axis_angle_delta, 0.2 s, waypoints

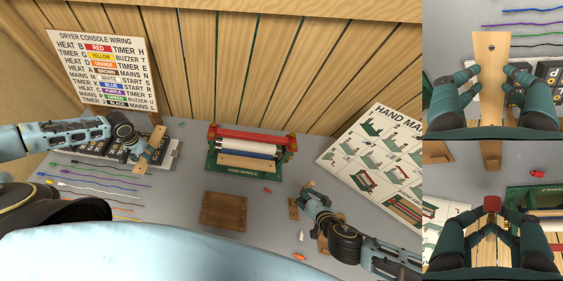R 360 -300 931, 72 0 -70, 0 100 0, 9, tips 19 -13 129, 19 12 129, -19 2 128, -19 -7 127. L 360 378 931, 0 0 -100, -1 100 0, 35, tips 19 24 129, 19 -27 130, -19 -27 130, -19 24 129. Base. Camera 120 17 1548, 53 13 -84, 24 -97 0

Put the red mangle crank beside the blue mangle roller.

right position: -0.1 0.0 0.0; rotation: 0.45 -0.88 0.16 0.1; gripper: 0.0; thumb: 0.0 3.0 -1.9; index: 0.0 -4.1 -3.5; middle: 0.0 -3.7 -3.7; ring: 0.0 3.6 -3.1
left position: 0.0 0.0 0.0; rotation: 0.34 -0.94 0.04 0.1; gripper: 2.0; thumb: 0.0 -2.4 -1.0; index: 0.0 4.2 -2.2; middle: 0.0 4.2 -2.2; ring: 0.0 -4.0 -2.2
base: 4.6 -3.0 -2.4
